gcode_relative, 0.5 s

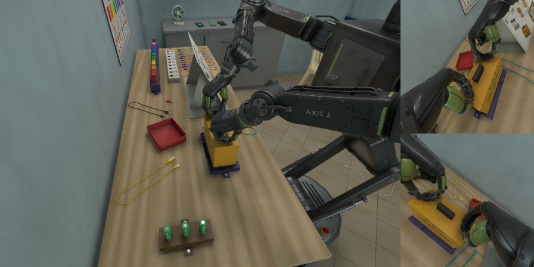R 509 -70 140, -5 17 -98, 98 18 -2, 19, tips 14 30 124, 24 63 125, 6 65 125, -10 41 57, -21 41 52. L 510 68 140, -10 -13 -99, -76 65 0, 19, tips 15 -30 124, 24 -64 125, 6 -64 125, -10 -41 57, -22 -41 52. Base. Camera 671 503 566, -13 -73 -67, -98 18 0

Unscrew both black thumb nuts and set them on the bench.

T1 G91 G1 X1.0 Y-0.2 Z0.7 A0.4 B-0.9 C26.8 S3.3
T1 M100 (thumb) 0.7 1.2 0.4
T1 M100 (index) 0.2 1.0 0.1
T1 M100 (middle) 0.1 1.0 0.2
T1 M100 (ring) -1.0 0.6 -1.2
T2 G91 G1 X-0.1 Y0.3 Z0.4 A0.4 B-0.1 C22.0 S3.7
T2 M100 (thumb) 1.2 -2.1 -0.8
T2 M100 (middle) -0.6 1.3 0.0
T2 M100 (ring) -0.4 -1.9 -1.5
